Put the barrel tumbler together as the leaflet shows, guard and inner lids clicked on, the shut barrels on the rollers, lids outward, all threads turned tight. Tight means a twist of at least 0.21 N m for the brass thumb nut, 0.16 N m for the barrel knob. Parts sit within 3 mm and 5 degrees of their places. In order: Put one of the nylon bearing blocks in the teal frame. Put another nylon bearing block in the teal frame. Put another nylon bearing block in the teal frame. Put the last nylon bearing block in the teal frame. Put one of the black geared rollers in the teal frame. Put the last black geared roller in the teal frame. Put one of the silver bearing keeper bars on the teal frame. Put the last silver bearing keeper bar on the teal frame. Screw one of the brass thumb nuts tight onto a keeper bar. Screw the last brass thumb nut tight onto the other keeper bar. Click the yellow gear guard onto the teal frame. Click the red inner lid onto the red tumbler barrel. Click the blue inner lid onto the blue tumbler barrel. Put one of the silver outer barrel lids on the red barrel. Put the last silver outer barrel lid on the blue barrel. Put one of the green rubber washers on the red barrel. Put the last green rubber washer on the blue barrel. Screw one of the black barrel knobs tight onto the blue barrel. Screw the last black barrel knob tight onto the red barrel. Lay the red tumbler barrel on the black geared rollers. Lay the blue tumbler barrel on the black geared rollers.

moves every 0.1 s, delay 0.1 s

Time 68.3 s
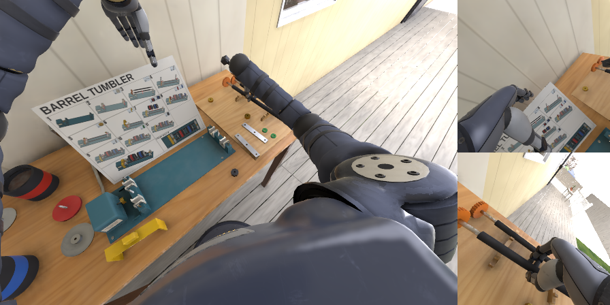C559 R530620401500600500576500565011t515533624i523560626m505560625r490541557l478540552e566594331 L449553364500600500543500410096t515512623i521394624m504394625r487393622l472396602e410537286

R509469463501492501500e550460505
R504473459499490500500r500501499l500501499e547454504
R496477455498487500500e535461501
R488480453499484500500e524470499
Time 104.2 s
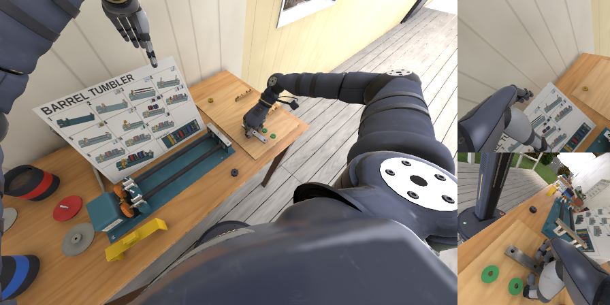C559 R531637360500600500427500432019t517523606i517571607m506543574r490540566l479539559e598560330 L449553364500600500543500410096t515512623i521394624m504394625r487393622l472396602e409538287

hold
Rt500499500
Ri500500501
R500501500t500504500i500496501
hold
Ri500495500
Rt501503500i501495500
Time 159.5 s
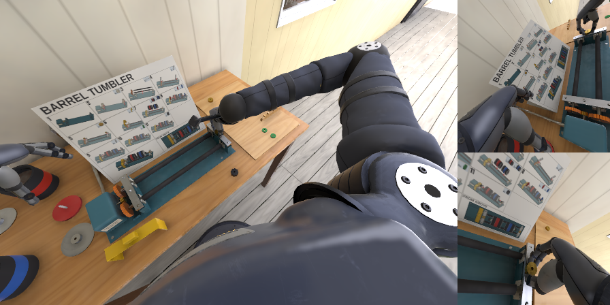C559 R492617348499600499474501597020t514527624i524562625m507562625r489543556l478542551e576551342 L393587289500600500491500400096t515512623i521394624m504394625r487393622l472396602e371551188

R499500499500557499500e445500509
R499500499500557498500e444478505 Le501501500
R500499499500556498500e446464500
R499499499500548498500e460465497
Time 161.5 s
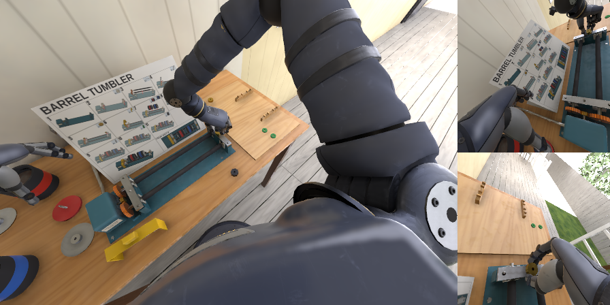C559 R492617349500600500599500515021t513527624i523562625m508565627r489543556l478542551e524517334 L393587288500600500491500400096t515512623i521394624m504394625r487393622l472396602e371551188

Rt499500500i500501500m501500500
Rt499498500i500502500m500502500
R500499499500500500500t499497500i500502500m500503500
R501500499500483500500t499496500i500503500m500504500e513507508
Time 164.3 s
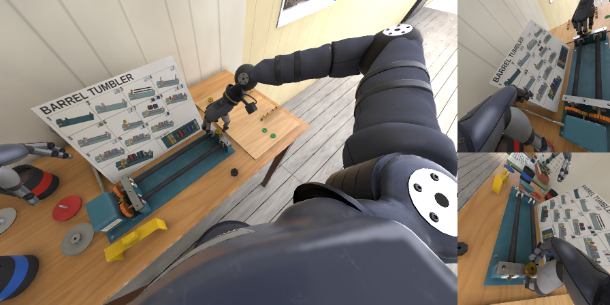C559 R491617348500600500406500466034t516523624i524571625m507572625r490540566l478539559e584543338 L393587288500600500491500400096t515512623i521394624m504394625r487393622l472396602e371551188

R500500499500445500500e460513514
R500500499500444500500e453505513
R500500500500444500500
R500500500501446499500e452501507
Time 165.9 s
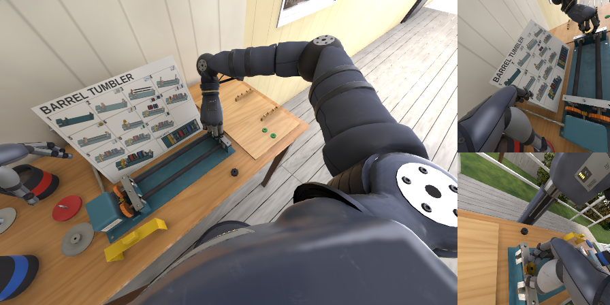C559 R492617348500600500509500400026t515525625i524566625m507567625r490540566l478539559e556549345 L393587289500600500491500400096t515512623i521394624m504394625r487393622l472396602e371551188

Ri500496500m500496500
R500500500500504500500t500501500i500496500m500496500
R500500501500524500500i500501500m500495500e519498497
R500500501500546500500t500506499i500498499m500498499
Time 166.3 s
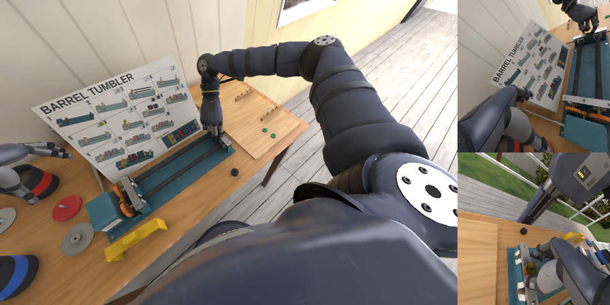C559 R492617347500600500506500400024t515524625i524563625m507562625r490540566l478539559e557550346 L393587289500600500491500400096t515512623i521394624m504394625r487393622l472396602e371551188

R501500501500555500500t502518496i499492498m499494497r500501498l501500498e548496491
R502500501500557501500t503528491i498486496m499489494r500500497
R501500500500556501500t505530489i497485495m499487493l501501497e545492486
R500500500500553500500t505530489i497484494m499485493r500500497
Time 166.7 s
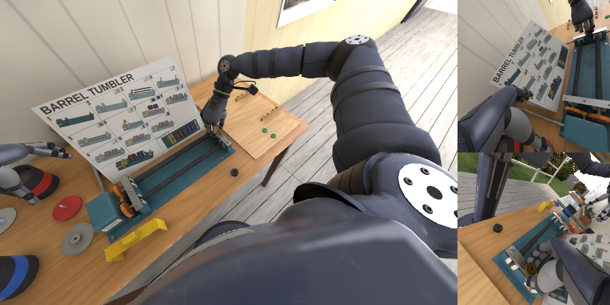C559 R491617348501600501436501423019t513527624i524562625m506561625r490540564l479539558e575548342 L393587289500600500491500400096t515512623i521394624m504394625r487393622l472396602e371551188

R500499499500544501500t506529489r500500497l501500498
R500499499500534501500r500500497l500500498e517483491
R500500500500529501500r500500497l500500498e506473494
R500500499500528500500
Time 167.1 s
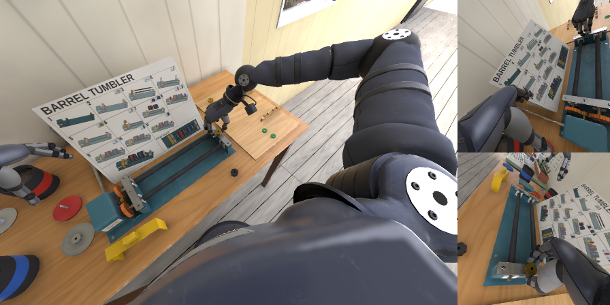C559 R491618348500600500402500479018t513528624i524561625m506561625r490540561l479540555e586542337 L393588288500600500491500400096t515512623i521394624m504394625r487393622l472396602e371551188

R500500499500527500500t506529489r500501497l500501498e500482497
R501500499500526500500e502497498
R501500499500525500500
R500500498500525500500t507529489i497484494r500501499l500501498
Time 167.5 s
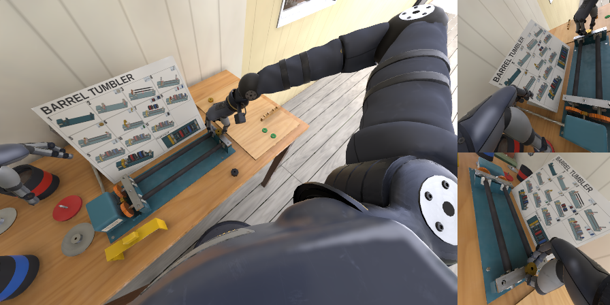C559 R492618348500600500402500520018t513528624i524561625m506561625r490541558l478541553e587535336 L394587289500600500491500400096t515512623i521394624m504394625r487393622l472396602e371551188

R500500498500526500500
R500500498500528500500
R500500498500531500500m500485493r500501499
R499500498500532500500e483508508
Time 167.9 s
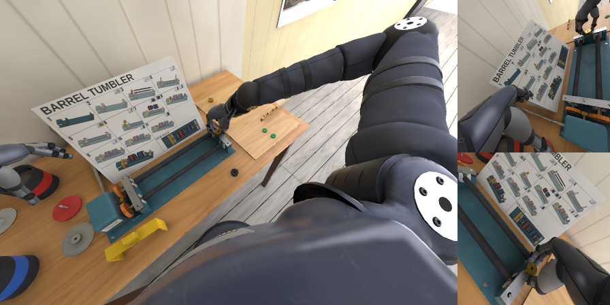C559 R492618348500600499417500556018t513528624i525561625m506561625r490542557l478542551e587540336 L393588288500600500491500400096t515512623i521394624m504394625r487393622l472396602e371551188

R499500498500532499500
R499500498500532499500
R498500497500533499500e468503512
R498500497500533499500t509529489r499501500
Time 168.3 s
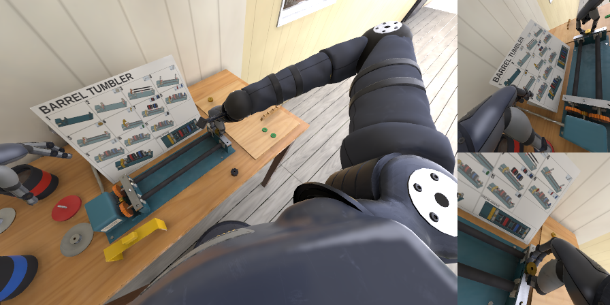C559 R492617348499600499453500588018t513528624i525561625m507561625r490542556l478542551e580542340 L393587288500600500491500400096t515512623i521394624m504394625r487393622l472396602e371551188

R498500497500532499500
R498500497500532499500e465504508
R497500498500532499500
R497500498500533499500
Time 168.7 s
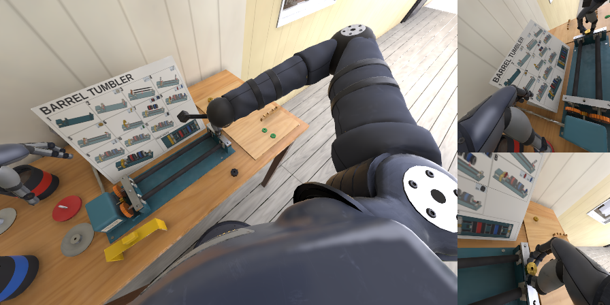C559 R492618348499600500500500600018t512528624i525561625m507562625r489543556l478542551e566544344 L393587288500600500491500400096t515512623i521394624m504394625r487393622l472396602e371551188

R497499498500530500500t511529489i496484494m498483492
R497499498499518500500
Rt513529490
hold
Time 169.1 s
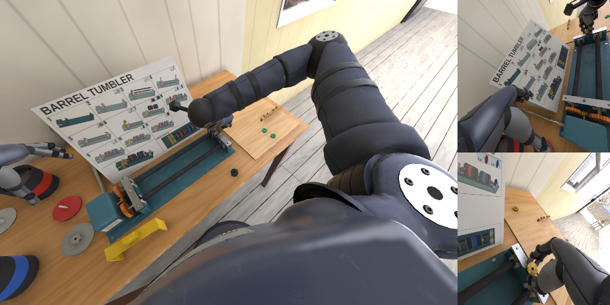C559 R492618348499600500538500592018t511528624i524561625m505562626r489543556l478542551e556547345 L393588288500600500491500400096t515512623i521394624m504394625r487393622l472396602e371551188

hold
R497500498500512499500t514528489e488500501
R497500498500523499500e479496501
R497500498499527500500e475491499
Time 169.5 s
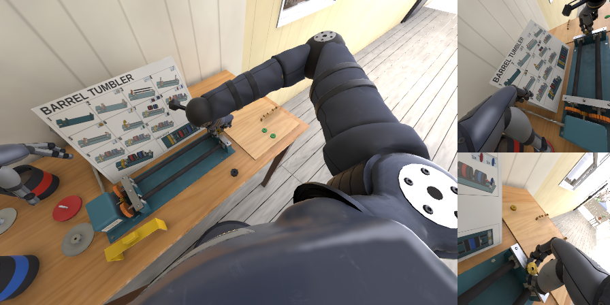C559 R491618348500600500545500589018t512528624i524561625m505562626r489543556l478542551e554547345 L393587288500600500491500400096t515512623i521394624m504394625r487393622l472396602e370551188

R497500498499528500500e476486499 Le500501499
R498500498499529499500t509527489i496483493m501481490e477486498
R499500496499529499500t498521492m501479489e478485497
R499499493499528500500t491514495i498489496m500482493e480485496
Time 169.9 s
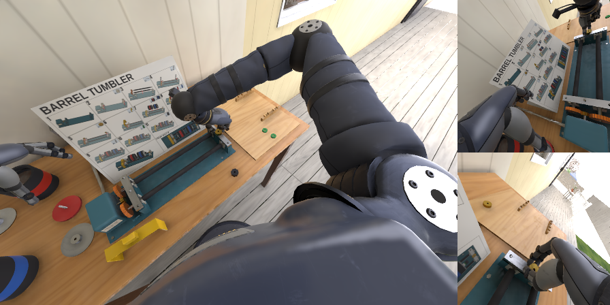C559 R491618349500600501577499563002t528542620i523556624m505563626r489543556l478542551e545542344 L393587288500600500491500400096t515512623i521394624m504394625r487393622l472396602e371551187

R496499491498526500500e480484495
R495500489497520500500e468460486
R496500490498516500500e460445477
R497499491499515500500e463455475
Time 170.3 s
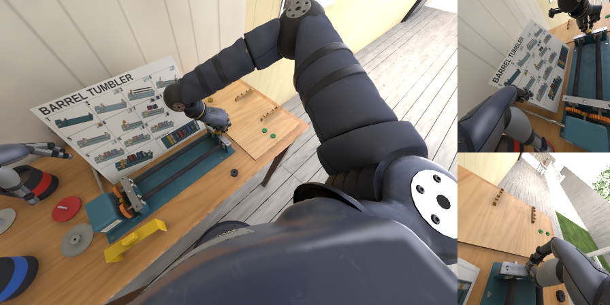C559 R491618349500600500595500531000t526548618i522555624m506563626r489543556l478542551e535531341 L393587288500600500491500400096t515512623i521394624m504394625r487393622l472396602e370551187

R497499492499514500500e472473480
R496499492498509501500e485487489
R496499491498503501500t494510495i499489496m499479491
hold
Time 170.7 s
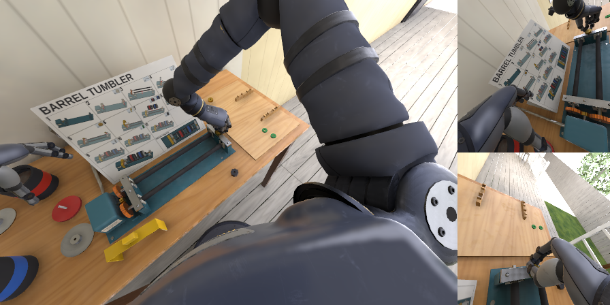C559 R492617350500600501599499512000t524549618i522554624m506564627r489543556l478542551e524517333 L393587288500600500491500400096t515512623i521394624m504394625r487393622l472396602e371551187

Ri498488495
Rt496510496m500481492
Rt495504499i498493497m500485493r500499501l500499501
Rt492488504i501505500m501498497r500498504l501499503
Rt490476505i501514500m500507498r500499506l501497506
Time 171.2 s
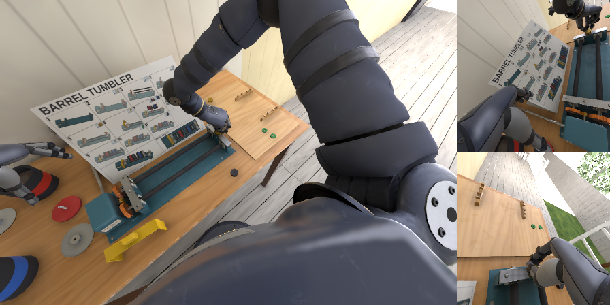C559 R492617350500600501599499512000t525549619i522556625m506563627r489543556l478542551e523517333 L393587288500600500491500400096t515512623i521394624m504394625r487393622l472396602e370551187

R495500492499497500500t489472505i501514500m500508498r500499505l501498505
R496500492499480500500t487468506m500508499e511507507
R496501492498460500500t485467505m500504500r500500502l500500502e528516516
R499501497499451500500t490483501m500501500r500500502e538523520
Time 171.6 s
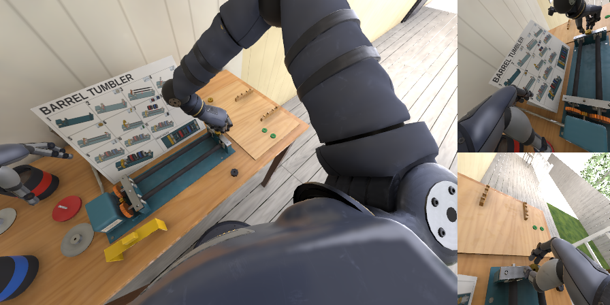C559 R491617349500600500597500524027t520529623i524570625m506571625r490541562l479539557e525518335 L393587288500600500491500400096t515512623i521394624m504394625r487393622l472396602e371551188

R500501501500450501500t499501500l500500502e543525518
R501501502500450501500t503508500r500500502e545524514
R500500501500452500500l501500502 L501500501
R499499499501469500500t502505500r500499501
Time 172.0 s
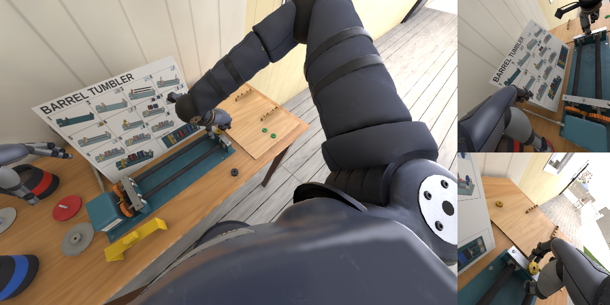C559 R491617348500600499554501584039t513517624i524571625m506572625r490541565l478539559e543528342 L393587288500600500491500400096t515512623i521394624m504394625r487393622l472396602e371551188

R499499498501488500500 L499500498
R499500500500498500500t501501500
hold
Rt500503500i500498500m500497500
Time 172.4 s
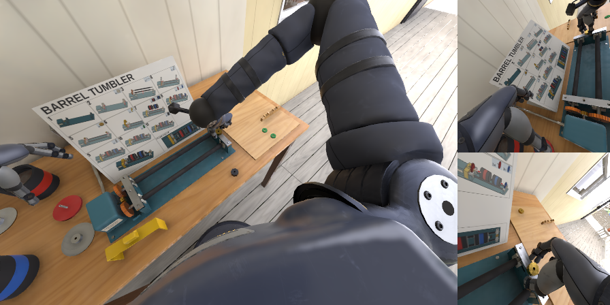C559 R491617348500600500529500596034t515522624i524571625m506572625r490540566l479539560e549527343 L394587288500600500491500400096t515512623i521394624m504394625r487393622l472396602e371551188

R502500500t500504500i500496500m500496500
R503500499t500504500m500496500 L500500500
R503500499500501500500t500504500i500496500m500496500
R503500499t500504500i500496500m500496500
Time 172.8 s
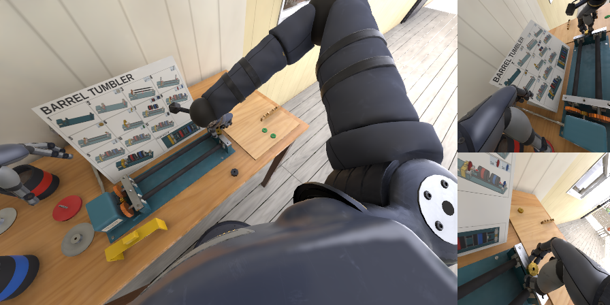C559 R491618348500600500529500596027t515526624i524568625m506568625r490540566l479539560e550527343 L393587288500600500491500400096t515512623i521394624m504394625r487393622l472396602e371551188

Rt500504500i500496500m500496500
Rt500499500i500496500m500501500
Rt500509498i499497499m500497499l500500499
R500500500500502500500t501520493i499492497m500491496r500500497l500500497
R500500500500512500500t502526491i498489497m499488496l501500497
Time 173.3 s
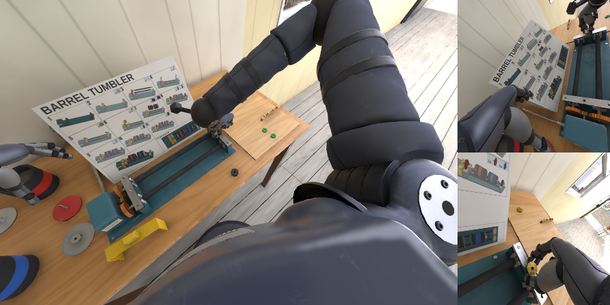C559 R492617348500600500530500595023t516527624i524564625m506566625r490540566l479539560e550527343 L393587289500600500491500400096t515512623i521394624m504394625r487393622l472396602e371551188

R500500501500524500500i498489496r500500497
R500499501500529500500t502526490i498488496m499488495r500500497l501501497
R501500501500530500500t505528489i498487495m500487494
R501500500500531500500i498488496r500500497l500500498
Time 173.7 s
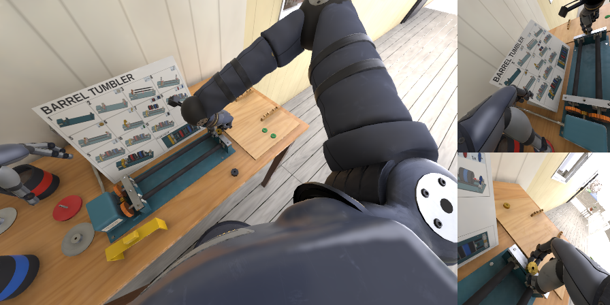C559 R492618348500600500556500583019t512530624i524563625m506565625r490540562l479539556e545530343 L394587289500600500491500400096t515512623i521394624m504394625r487393622l472396602e371551188

R501499500500531500500t509528489r500501497l500500498e486507500
R501499500500530500500l500500498
R501500499500529500500e489504499
R500500499499525499500t510528489m499486494r500501498l500501498e475474489
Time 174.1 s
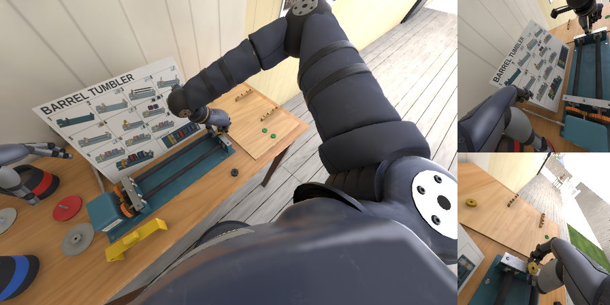C559 R492618348500600500587500549018t511530624i524562625m507565625r490541558l479540553e540534343 L394588289500600500491500400096t515512623i521394624m504394625r487393622l472396602e371551188

R501500499499520500500e463452478
R501499499500518500500t512528489e464456475
R501499499500515500500t513528489r500501499l500501499e473473480
R501499500500508500500
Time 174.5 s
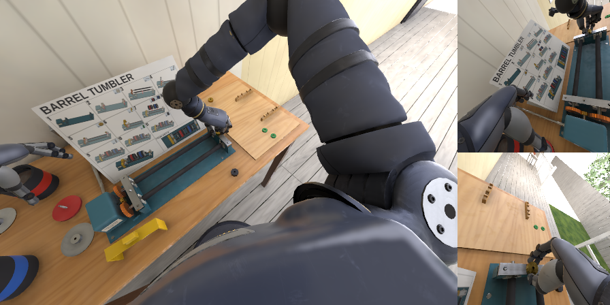C559 R492617349500600500598500518018t510531623i524562625m507565625r490541557l478541551e527520336 L394587289500600500491500400096t515512623i521394624m504394625r487393622l472396602e371551188

Rt514528489i497488496m499485494r500502499
hold
R501499499500501500500t516528489
hold
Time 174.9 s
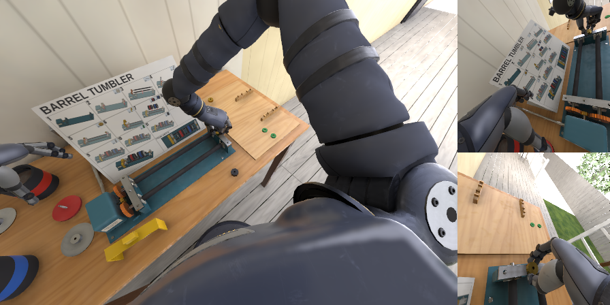C559 R492617349500600500599500512018t510530623i524562625m507565625r490543556l478542551e523517333 L393587288500600500491500400096t515512623i521394624m504394625r487393622l472396602e371551188

Rt511519494i498492497m499490496
Rt501505499i499498499m500498499
Rt498499500i500501500m500501500
Rt498498500i500502500m500502500
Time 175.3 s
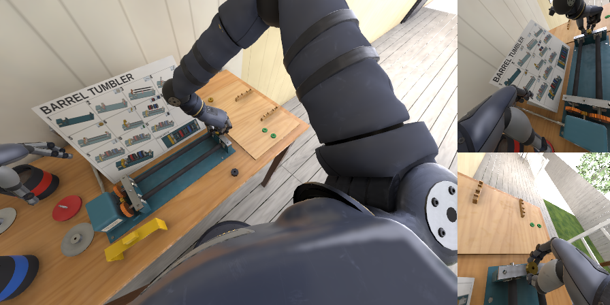C559 R492617348500600500599500512020t511529624i525562625m507566625r490543556l478542551e523517334 L393587289500600500491500400096t515512623i521394624m504394625r487393622l472396602e371551188

R500500499500493500500t500497500i500503500m500503500
R500500500500474500500t501495500i500505500m500505500r500499501l500500501e517507509
R500500500499458500500t503494500i499507500m500504500r500498504l500499504e534516518
R501501501499451501500t504496500i499505500m499502500r500499503l501497504e542523520
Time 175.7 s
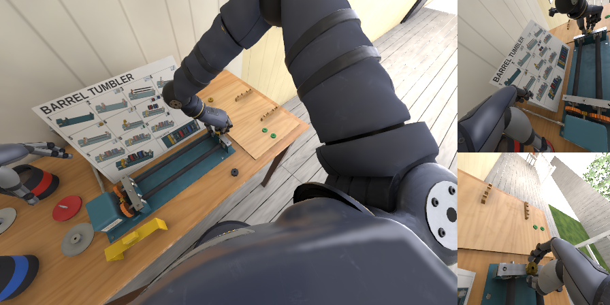C559 R492617349501600500596499529027t510526624i525566625m507570625r490543556l478542551e527518335 L394587289500600500491500400096t515512623i521394624m504394625r487393622l472396602e371551188

R500501501500450501500t504499500r500498506l500499504e546528519
R499500501501450501500r500499504l500500502e545521513
R499499500501456501500r500500504l501500502
R499499499501475500500r500500502l501500502
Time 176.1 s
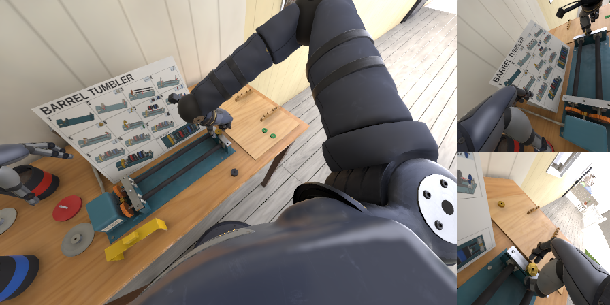C559 R491618349500600499551501586034t514522624i524571625m506572625r490541562l478540556e545528342 L393587289500600500491500400096t515512623i521394624m504394625r487393622l472396602e371551188

R500500499r500500502
Rr500500502l500500502
Rr500500502
hold
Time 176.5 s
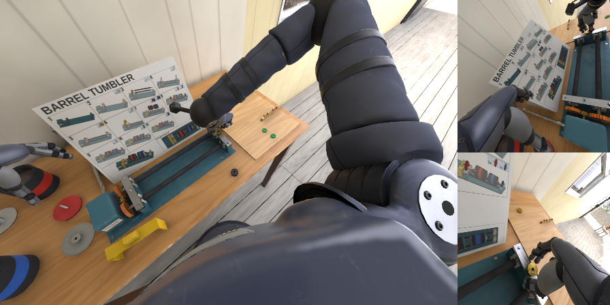C559 R491618349500600500530500595034t514522624i524571625m506572625r490541565l479540558e550527343 L393588289500600500491500400096t515512623i521394624m504394625r487393622l472396602e371551188

Rr500499501l500500501
R501500500
hold
hold
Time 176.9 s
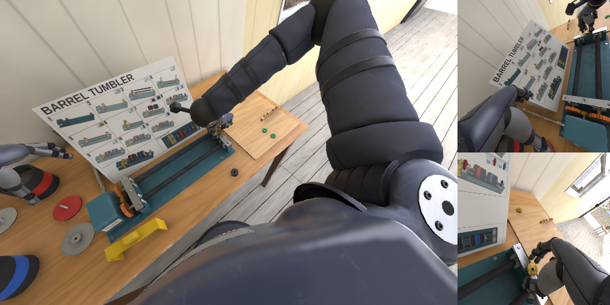C559 R492618349500600500531500595034t514522624i524571625m506572625r490540566l478539559e550528343 L393588289500600500491500400096t515512623i521394624m504394625r487393622l472396602e371551188

R501500499t501501500m500499500e504504501
Rt501504500i500497500m500495500e506507502
R501500499
R501499499t500503500i500497500m500495500e505507502
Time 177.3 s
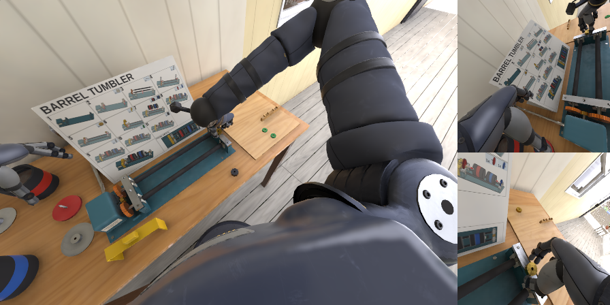C559 R492617349500600500531500595030t515524624i524570625m506569625r490540566l478539559e551529343 L393587289500600500491500400096t515512623i521394624m504394625r487393622l472396602e371551188

R501500499t500498500i500497500m500495500
R501500500500501500500i500497500m500495500
Ri500497500m500495500
R500500500500503500500i500497500m500499500
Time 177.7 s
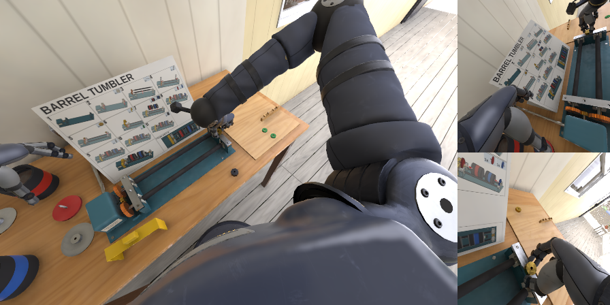C559 R492617348500600500532500595026t515523624i524566625m506563625r490540566l478539559e552531343 L393587289500600500491500400096t515512623i521394624m504394625r487393622l472396602e371551188

R499500500500513500500i500497501m500501500
R499500499500524500500i500497500
R499500499500529500500i500495500e482507501
R500500500500530500500t500507499i499497499m500495498r500500499e482504500
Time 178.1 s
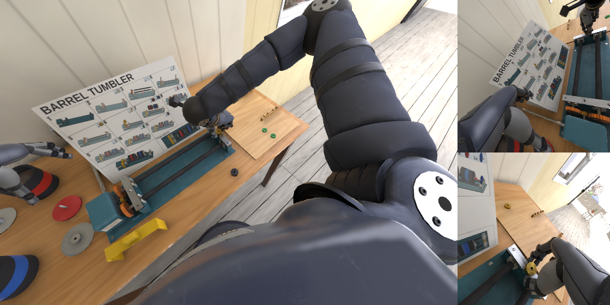C559 R492617348500600500554500584026t515523624i524564626m506564626r490540566l478539559e548533344 L393587289500600500491500400096t515512623i521394624m504394625r487393622l472396602e371551188

R500500500500530500500t501517496i498493497m500490496r500500497l501500498e482501499
R500500499500530500500t502526492i498489495m499486494
R500500499500530500500t503519495i499491497m499489496r500500497l501500497
R500500498499528500500t505520494i498491497m499487495r500500497e487501498
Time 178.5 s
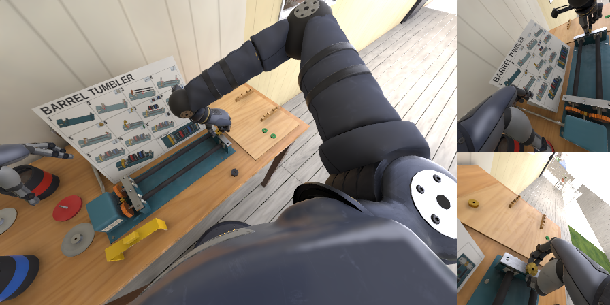C559 R492618349500600501586500551020t513527623i524561624m506564625r490540564l479539558e541535344 L394588289500600500491500400096t515512623i521394624m504394625r487393622l472396602e371551188

R499501495498520499500t506522493i498491497m499485493r500500497l500500498e472466487
R500500498500514500500t507525491i497489496m499483492r500500497l500500498e465450479
R500499499500512501500t508524492r500500497l500500498e476466483
R501499498499510500500i498489496l500501498e484481488
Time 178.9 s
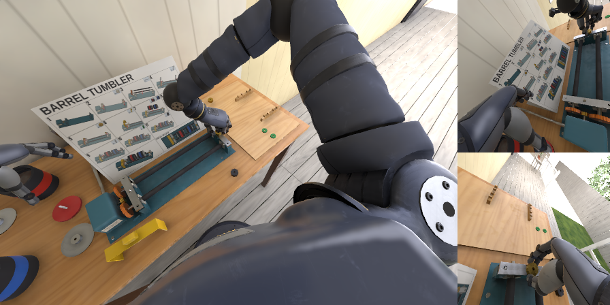C559 R492618349500600501597500525019t510528623i524560624m506565626r491540560l479540555e531524339 L393587288500600500491500400096t515512623i521394624m504394625r487393622l472396602e371551188

R501499498499510500500t510524492m499480491r500501498l500501498e484484488
R501499497500510500500e485486488
R500499497500507500500t512525491i498491496r499501498l500501498
Re497496497
